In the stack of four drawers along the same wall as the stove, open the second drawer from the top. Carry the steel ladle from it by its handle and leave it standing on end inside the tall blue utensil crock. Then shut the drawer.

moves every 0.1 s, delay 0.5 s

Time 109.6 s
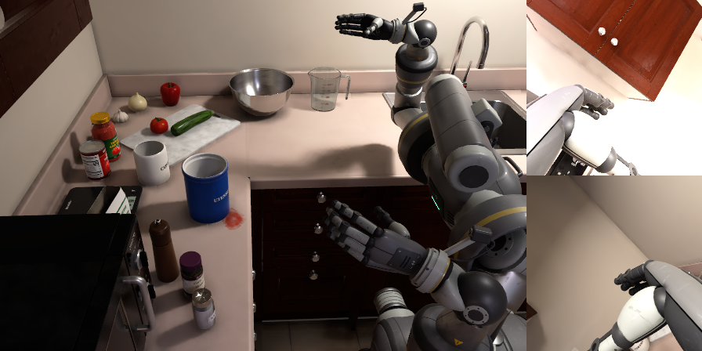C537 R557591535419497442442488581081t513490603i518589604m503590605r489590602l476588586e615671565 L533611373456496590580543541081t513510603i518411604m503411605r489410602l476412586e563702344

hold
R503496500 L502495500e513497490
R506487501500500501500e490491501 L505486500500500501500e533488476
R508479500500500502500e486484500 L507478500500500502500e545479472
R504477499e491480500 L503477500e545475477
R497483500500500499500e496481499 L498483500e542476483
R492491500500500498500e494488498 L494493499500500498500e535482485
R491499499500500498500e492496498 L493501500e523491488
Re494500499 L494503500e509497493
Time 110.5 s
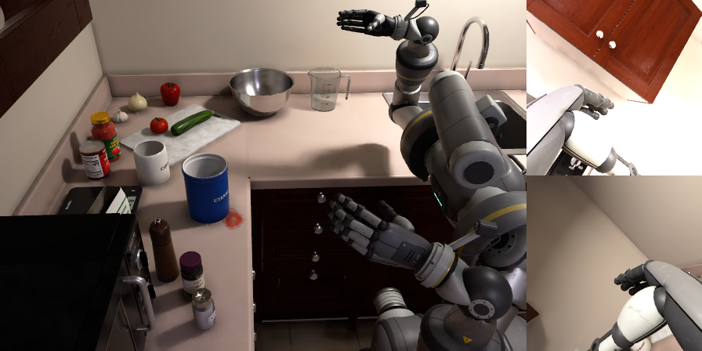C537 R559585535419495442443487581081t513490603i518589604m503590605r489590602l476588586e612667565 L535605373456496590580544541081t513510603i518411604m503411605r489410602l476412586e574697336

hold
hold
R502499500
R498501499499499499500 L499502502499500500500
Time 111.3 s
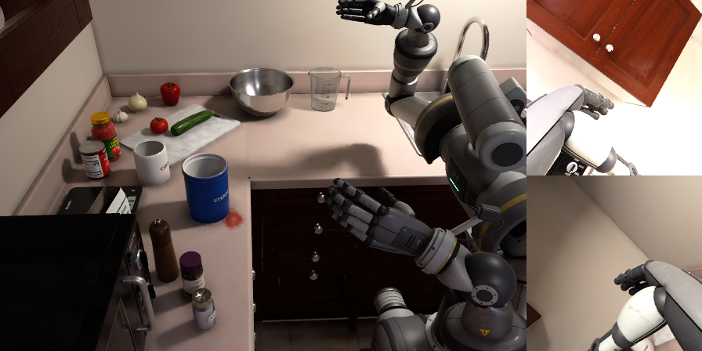C537 R557581535419497442442488581081t513490603i518589604m503590605r489590602l476588586e609662565 L533601373456496590580543541081t513510603i518411604m503411605r489410602l476412586e589689328

R477510493484493490500 L483534525482500506500
R477510492484493490500 L483535525482500506500
R477510492484493490500 L484536525482501506500
R477511491484493490500 L485537525482501507500
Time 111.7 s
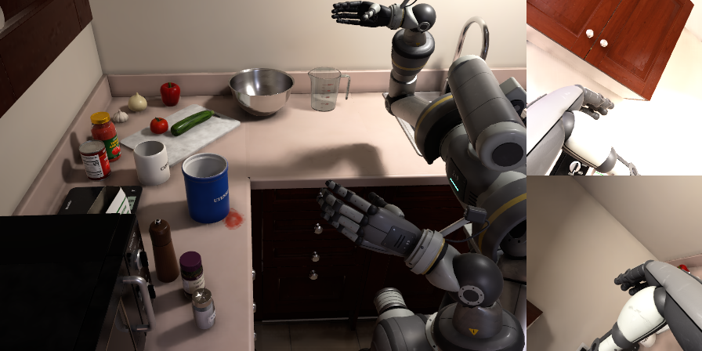C537 R551583533423496437437502577081t513490603i518589604m503590605r489590602l476588586e609661565 L529608379456507590579552534081t513510603i518411604m503411605r489410602l476412586e591691329

R477511491483493490500 L486538524482500507500
R477511491483494490500 L487539524483500507500
R477511492484494490500 L488540524483501507500
R478512491484494490500 L489540524483501508500
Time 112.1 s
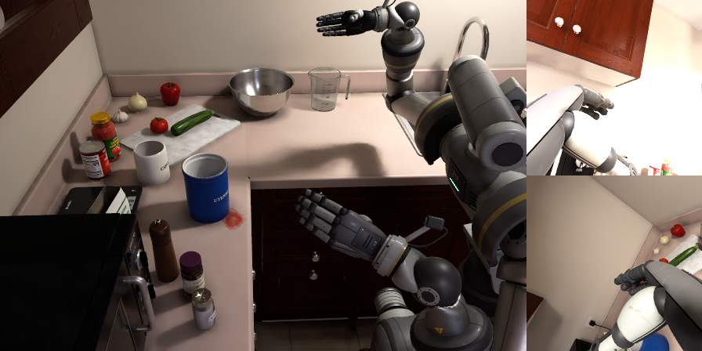C537 R541587530429490431431530566081t513490603i518589604m503590605r489590602l476588586e609659565 L522624390456526586573566518081t513510603i518411604m503411605r489410602l476412586e594695331

R479513491483494490500 L490541524482501508500
R479513491483494490500 L492542524482500508500
R479513491484494490500 L493542523483500508500
R480513490484495490500 L493543523484501508500
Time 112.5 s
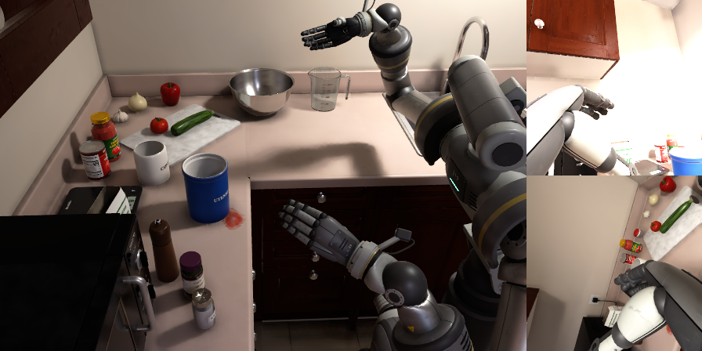C537 R531592526434482427432555548081t513490603i518589604m503590605r489590602l476588586e609656566 L516642400452542577565576498081t513510603i518411604m503411605r489410602l476412586e596698333

R481513490483495490500 L494543522483502508500e503508508
R482514491483495490500 L495543521483502508500e502508509
R483514491483495490500 L496544521483501509500e502507508
R483515491483496490500 L496545521483501509500e502506507
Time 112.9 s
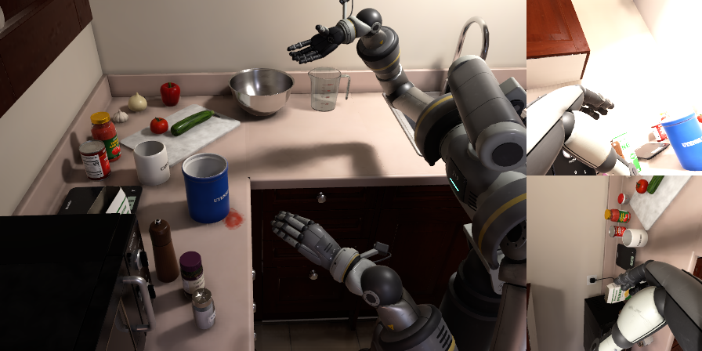C537 R522597522437473427438574526081t513490603i518589604m503590605r489590602l476588586e608654566 L513660410446554565554581477081t513510603i518411604m503411605r489410602l476412586e598700335

R484515491483497490500 L497544520484502509500e501506508
R485515491483497490500 L498544519484503509500t500498501i500502501m500503500r500503500l500502501
R486515491483497489500 L499544519484503509500t500494501i500506501m500506500r500506500l500504502
R486516491483497489500 L499544518484503509500t500491501i500509501m500509500r500509500l500507504
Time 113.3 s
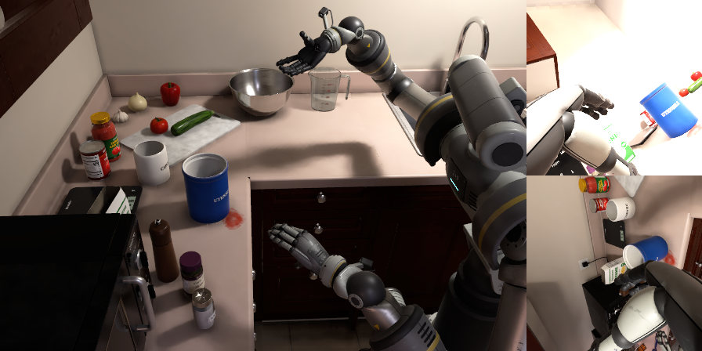C537 R514603518438463431449586500081t513490603i518589604m503590605r489590602l476588586e608652567 L510680419440561551543579456081t513510603i518411604m503411605r489410602l476412586e599704339

R488516490483498490500e500491501 L500544518483503508500t500489500i500511500m500511500r500510500l500507503
R489516491483498490500 L500544517483503508500t500489500i500510500m500511500r500511500l500506503
R490517491483499489500 L500543517484504509500t500492501i500503500m500502500r500506500l500505502
R491516491483500489500 L500543516484504509500t500499500i500501500m500501500r500501500l500505502
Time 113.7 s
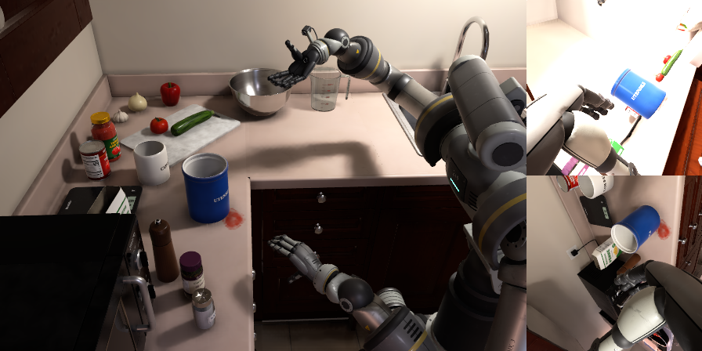C537 R507609515435455439463589475081t513490603i518589604m503590605r489590602l476588586e607649567 L509699428432563538529571436081t513508604i518413605m503413605r490413602l477414587e599706342

R493517491483500489500 L501542516484505508500t500498500i500502500m500502500r500501500
R494517491483500489500 L502542515484505508500t500490499i500506500m500504500r500502500
R495517492484501488500 L501542514484505508500t500501500i500501500m500501500r500501500
R496517492484502488500 L502542514484506508500t500499500i500501500m500501500r500502500
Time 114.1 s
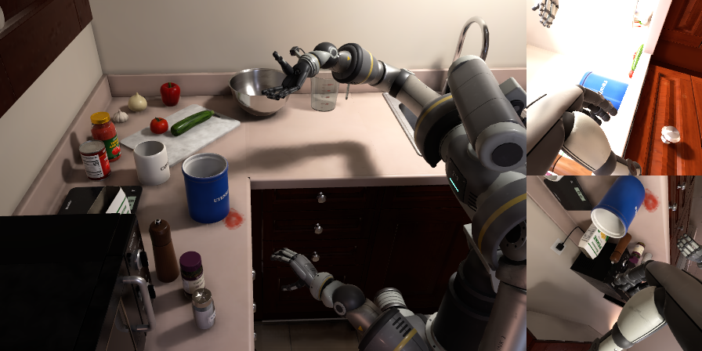C537 R502615511430451448475585454081t513490603i518589604m503590605r489590602l476588586e607647567 L509716434426561528519558421059t513497604i518425605m503424605r490424602l477421590e599708346

R497518493484502488500 L502540514484506508500t500504500i500499500m500501500r500501500
R497518493484502487500 L502540513484506507500
R498519493484503487500 L502540513484506507500
R499517493486503488500 L502536511485506507500
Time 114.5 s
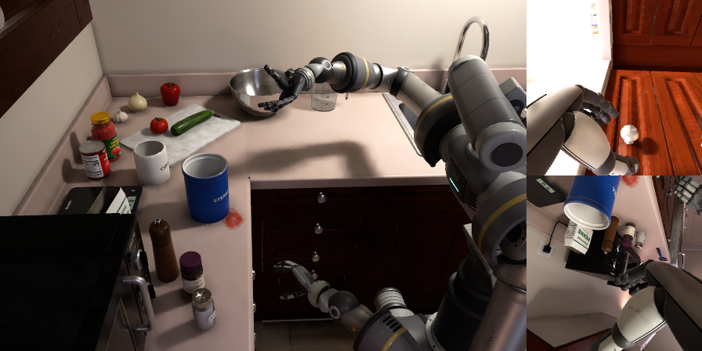C537 R498623508420452463490571431081t513490603i518589604m503590605r489590602l476588586e607645567 L509737441419556518504537407050t513490604i518429605m503426605r490426602l477425592e596711353

R499514495489502491500 L503527509488505505500
R499508497493501494500 L502517505492503503500
R500505498497500497500 L501508502
hold
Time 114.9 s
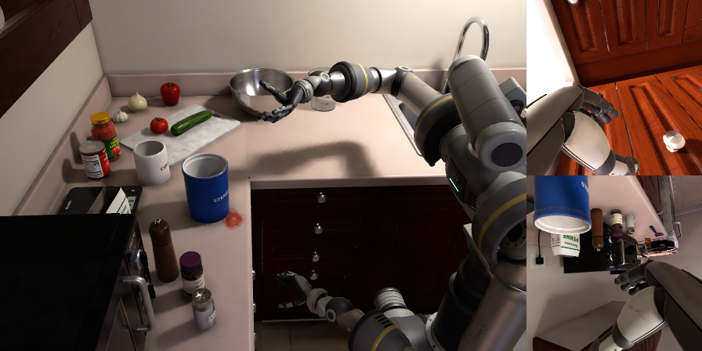C537 R497631505411460477498553415081t513490603i518589604m503590605r489590602l476588586e606645567 L510754447414549514492513401054t513494605i518428605m503427605r490427602l477425592e594714360

L500500500500500500500
hold
R500501500499500499500t500502501i500498501m500497500r500497500l500498501 L497503500
R500505499496500496500t500506501i500494501m500494500r500494500l500496502 L489509502
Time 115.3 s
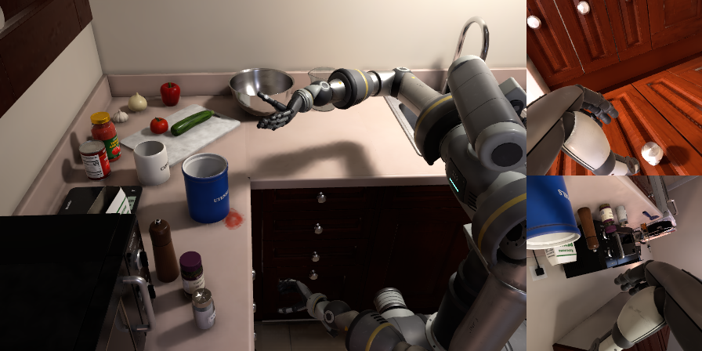C537 R496636504407467483501542409081t513490603i518589604m503590605r489590602l476588586e606645567 L511763449412545512486500401054t513494604i518428605m503427605r490427602l477425592e593715365

R499510497492499492500t500509501i500491501m500491500r500491500l500493503 L480514504
R499514495488499488500t500511500i500489500m500489500r500490500l500493503 L473517504
R499517494486499486500t500511500i500490500m500489500r500489500 L470516503t500499500r500502500l500501500
R500519494486500485500t500511500i500490500m500489500r500489500l501495503 L469513503t500494500i500503500m500502500
R499519494486501485500t500511500i500489500m500489500r500489500l501493502 L470510502t500498500i500502500r500502500l500502500
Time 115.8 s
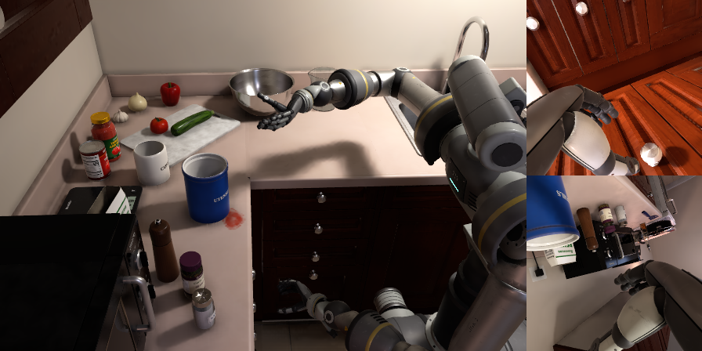C537 R496636504407468484502541409081t513491604i518588605m503588605r489588602l476587586e606646567 L510764449412545512486500401054t513494604i518428605m503427605r490427602l477425592e591715367

R499519494487501485500i500496500m500499500r500494500l500491502 L476505500t500494500i500503500r500502500l500502500
R500520493487501485500t500499500m500499500r500499500l500494501 L483502499t499500500i500501500r500501500l500503500
R501520493487501484500t500501500i500499500m500498500r500499500l500497500 L489501499t500497500i500504500m500504500r500504500l500503500
R501521494488501484500t500504500i500497500m500498500r500498500l500497500 L494500500t500496500i500505500m500505500r500505500l500504500
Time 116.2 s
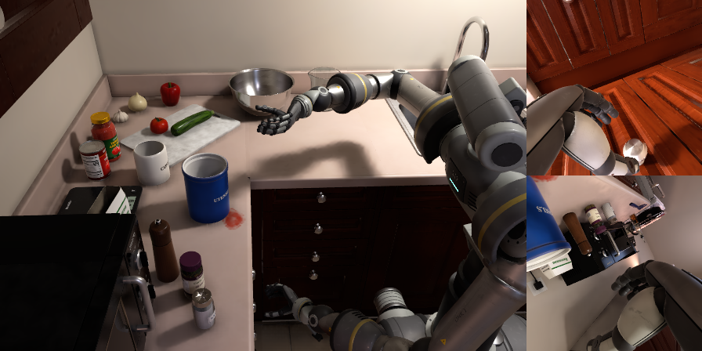C537 R496644502402482487509523403059t513503604i518575605m503576605r490576602l476579590e605648567 L498771451412545512486500401054t513494604i518428605m503427605r490428602l477426592e580712376

R502521495488501484500t501519497i500489499m500495499 Li500505500m500505500r500505500l500504500
R502522494488501483500t500501500i500499500m500498500 Lt500496500i500505500m500505500r500505500l500504500
R503522494488501483500t500497500i500501500m500498500 Lt499496500i500505500m500505500r500505500l500504500
R503522495489502483500 Lt499496500i500505500m500505500r500505500l500504500
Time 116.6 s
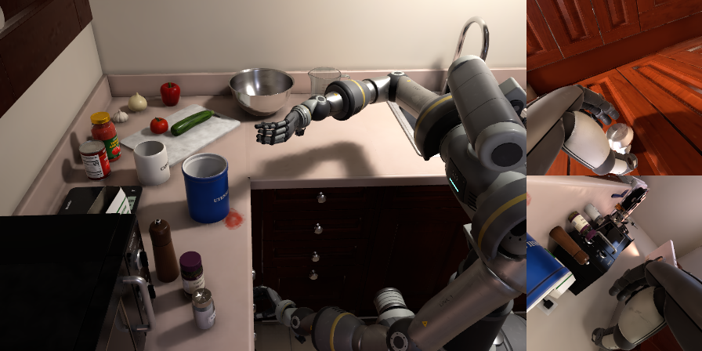C537 R495653499400502491509500400047t513510604i518569605m503571605r490569602l477571592e603649566 L489773452412545512486500401047t513489605i518430605m503429605r490429602l477429592e573708382

R504523495489502483500 Lt499496500i500505500m500505500r500505500l500504500
R504522495490501483500 Lt500496500i500506500m500505500r500505500l500504500
R505524495490501482500 Lt500496500i500501500m500505500r500505500l500504500
R505521496490502484500 Lt500495500m500505500r500505500l500504500
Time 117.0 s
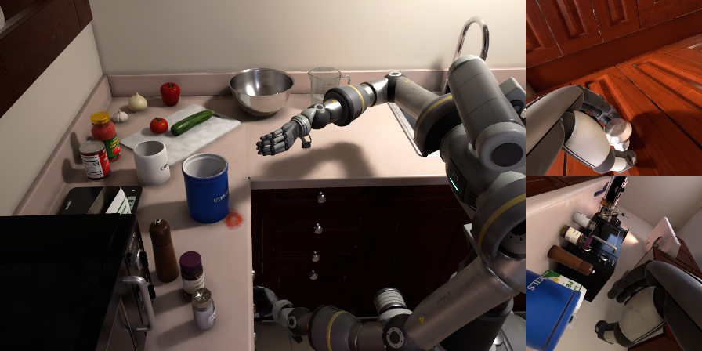C537 R496663496404525490505479402033t513519604i518563605m503566605r490567602l477568592e601649566 L488773452412545512487500401037t513486605i518436605m504435605r490435602l477434592e573708383

R505517497492501487500 Lt500495500m500505500r500505500l500505500
R504512498495500491500 Lt500501500m500505500r500505500l500505500
Lt500501500m500505500r500506500l500505500
R500502500 Lm500505500r500506500l500505500
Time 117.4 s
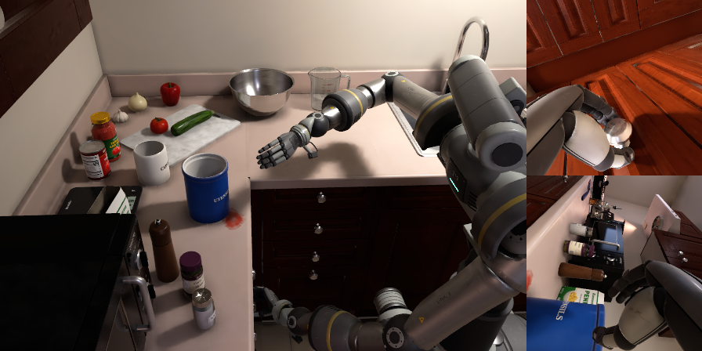C537 R498672494411544486497465407040t513513604i518566605m503566605r490566602l477568592e600648566 L488773452412545512486500401029t513482605i518441606m504441605r490441602l477438592e573708383

Lm500506500r500506499l500505500
Lm500506500r500507499l500505500
Lm500507499r500507499l500506500
Lm500508499l500506500
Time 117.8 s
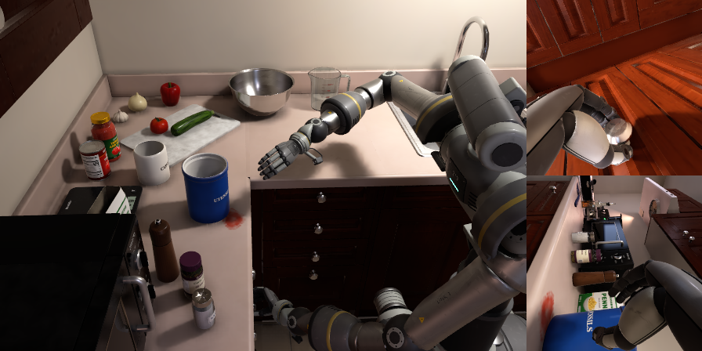C537 R500680492421558481487455412040t513513604i518566605m503566605r490566602l477568592e599648566 L488773452412545512486500401024t512480605i518440606m504447606r490445603l477444592e573708383

L498501498t501483496i500508498m500505497r500502500l500500499
Lt503470490i500515496m501508495l500498500
Lt505461482i499519493m501510493
Lt505464483r500503499
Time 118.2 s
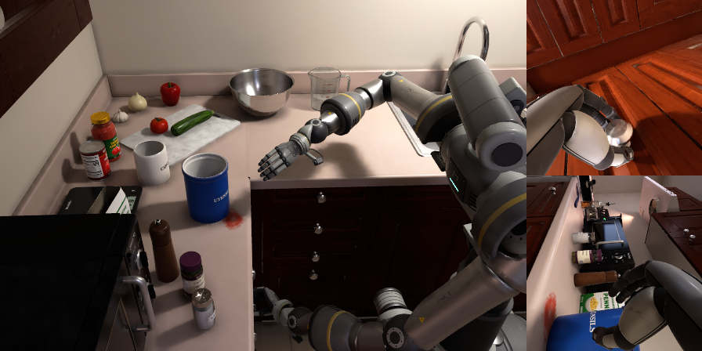C537 R500680493421558481487455412040t513513604i518566605m503566605r490566602l477568592e599648566 L488772452412545513486500401023t512481605i518440606m503451607r490450602l477450592e573708383

Lt506465483i499520493m501511494r500505499l500501500
Lt506466484r500506499
Li500521493
Le504502503
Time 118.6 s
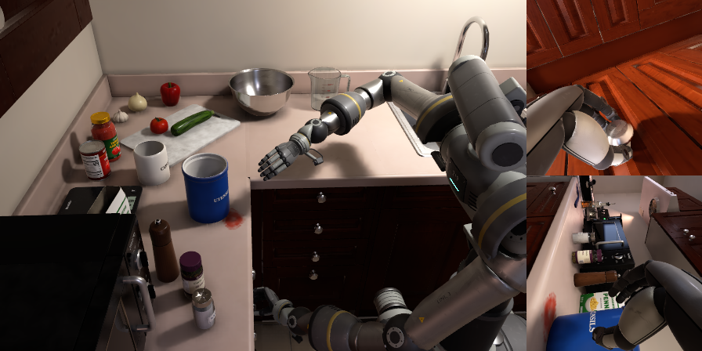C537 R500680493421558481487455412040t513513604i518566605m503566605r490566602l477568592e599648566 L488772452412545513486500401017t512478604i518443605m503454606r490451602l477452592e573708383

hold
Le507504504
hold
Lt508466484m500510495e507505505
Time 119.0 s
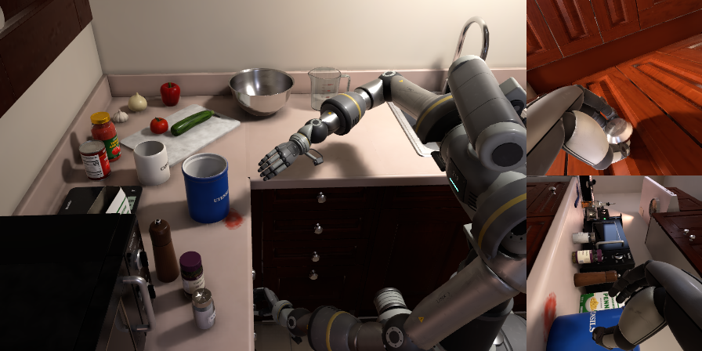C537 R500680493421558481487455412040t513513604i518566605m503566605r490566602l477568592e599648566 L488772452411544514485500401015t511476604i518442605m504454605r491450602l477452592e572707383

hold
Le507505506
Le508505507
Le508505507
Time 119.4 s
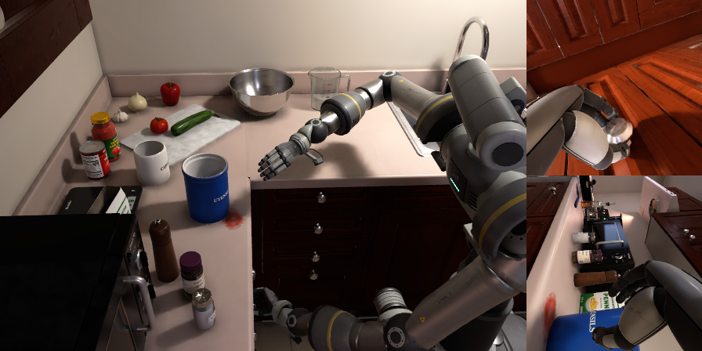C537 R500680493421558481487455412040t513513604i518566605m503566605r490566602l477568592e598648566 L488772452412545514485500401015t511476604i519443605m504454605r491450602l477452592e574709384

R501502499499501498500 L502502499
R503507499498501495500 L506502500
R504513498497501492500 L515502500t509466484i498521492
R507519497495502489500 L528502501
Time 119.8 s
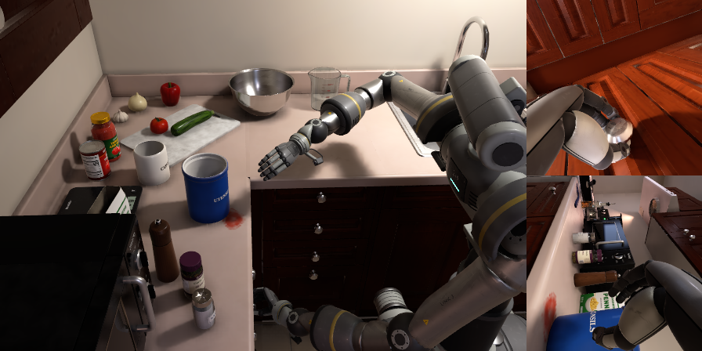C537 R500680493421558481487455412040t513513604i518566605m503566605r490566602l477568592e599648566 L488772452412545514485500401015t511476604i519443605m504454605r491450602l477452592e576710385

R509521495494503487500 L543502502t506465483i498520493r499503500
R511522494494503486500 L556502503
R510522494494504487500 L557502503
R508524494494506487500 L553502503
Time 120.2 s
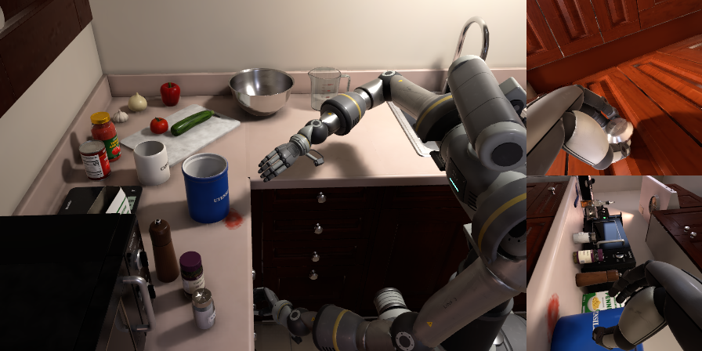C537 R501683492424562481484454413040t513513604i518566605m503566605r490566602l477568592e598647566 L488772452412545513485500401016t511476604i519442606m504454606r491450602l477452592e579712385

R509524492494507487500 L552502503
R510522491495508488500 L554502503e532505483
R511522491496509488500 L555502503
R511522490497510488500 L554502503
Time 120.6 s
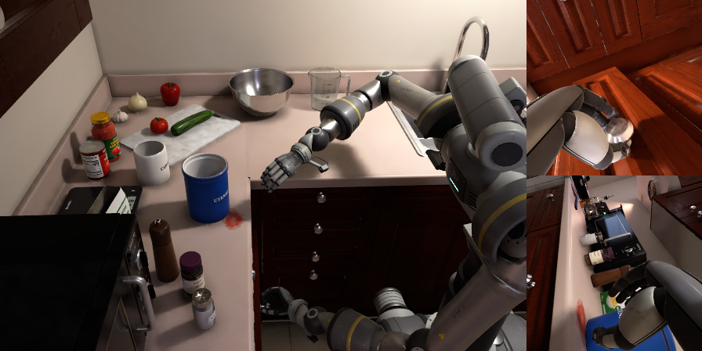C537 R505693490436574478471450418040t513513604i518566605m503566605r490566602l477568592e596648565 L505772452412545513485500401016t511476604i519442606m505453606r490452602l477452592e590716374

R511520490499510488500 L554502503
R511519490500510489500 L554502503
R511518491500511489500 L554502503
R512518491500512489500 L554502503
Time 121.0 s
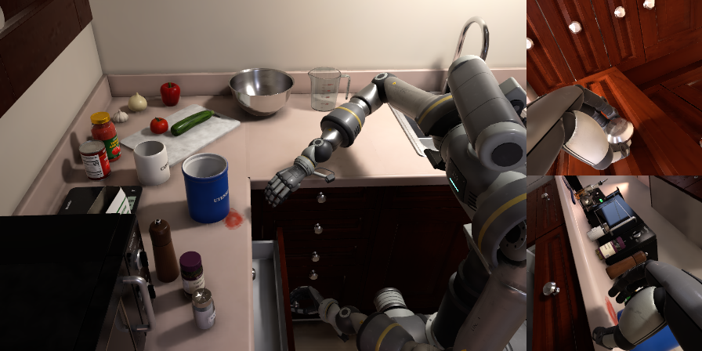C537 R509703486448582477453450427040t513513604i518566605m503566605r490566602l477568592e593649564 L526772453411544513485500401016t511476604i519442606m505453606r490451602l477452592e604718367

R512517491501511490500e486504494 L554502504e548496503
R513518491502511490500 L554502504
R514519492502512490500 L549502503e540492503
R515520493501512490500 L541502503e524493497
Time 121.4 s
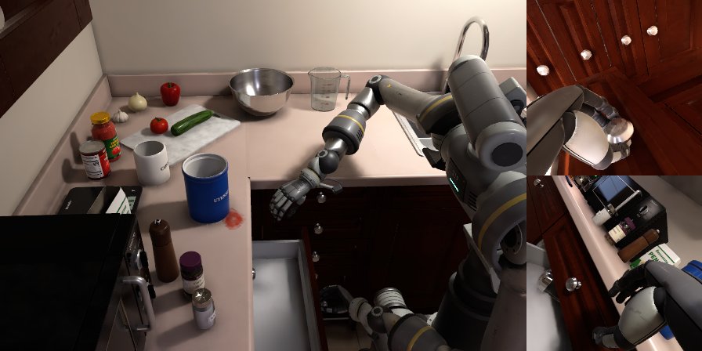C537 R514712482460590482434458437040t513513604i518566605m503566605r490566602l477568592e589651562 L547772454411544513485500401016t510476604i519442606m505453606r490451602l477452592e622719365

R513520494501511491500 L529502502
R510518495501509493500 L519502501
R507512496500506496500 L513502501
R504505498
